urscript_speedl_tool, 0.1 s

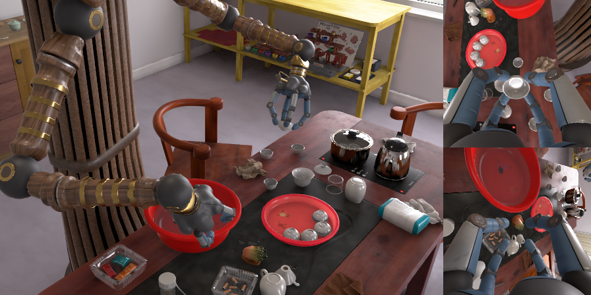R -20 881 1060, 27 76 59, 96 -25 -12, 56, tips 0 -37 179, 38 0 179, 0 38 179, -38 0 179. L 250 888 1633, -24 82 -52, -97 -22 10, 49, tips 0 33 179, 36 0 178, -1 -36 178, -34 0 179. Base. Camera 1108, 1 52 85, 100 -2 0

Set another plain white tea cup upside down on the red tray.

speedl(in_tool([0.043, 0.036, 0.059, -0.25, 0.52, 0.01]), a=5) # right
rq_move(182) # right
set_thumb([0.000, 0.000, 0.000]) # right
set_index([0.000, 0.000, 0.000]) # right
set_middle([0.000, 0.000, 0.000]) # right
set_ring([0.000, 0.000, 0.000]) # right
speedl(in_tool([0.173, 0.055, 0.144, -0.23, 0.42, -0.04]), a=5) # left
rq_move(211) # left
set_thumb([0.000, 0.000, 0.000]) # left
set_index([0.000, 0.000, 0.000]) # left
set_middle([0.000, 0.000, 0.000]) # left
set_ring([0.000, 0.000, 0.000]) # left
set_base([0.000, 0.000, 0.00])
